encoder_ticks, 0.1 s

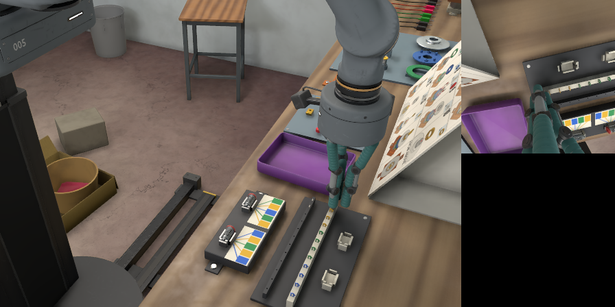R joints -3 -11 67 75 -12 44 -28, 652 111 839, 0 -1 -100, 50 -86 0, 8. Torso joints 841. Camera 760 -522 1391, -35 72 -60, 90 43 -1
2015,1928,2814,2902,1913,2548,1732,8,841

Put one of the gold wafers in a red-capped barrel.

2015,1928,2816,2907,1916,2538,1735,9,841
